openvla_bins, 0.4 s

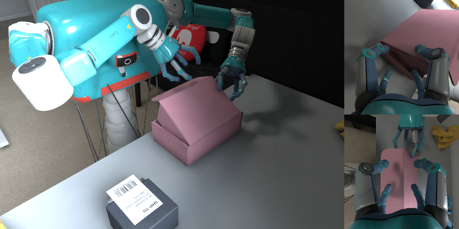R 45 -139 818, 67 52 52, 10 64 -76, 71, tips 0 -42 123, 42 0 123, 0 42 123, -42 0 123. L 181 -72 885, -31 93 -17, -61 -33 -72, 73, tips 0 44 123, 42 0 123, 0 -42 123, -42 0 123. Camera 575, -2 -81 -59

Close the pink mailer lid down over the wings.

128 134 132 128 128 128 144 128 128 128 128 128 128 128 128 128 128 128 128 128 128 128 128 128 128 137 128 126 128 128 128 128 128 128 128 128 128 128
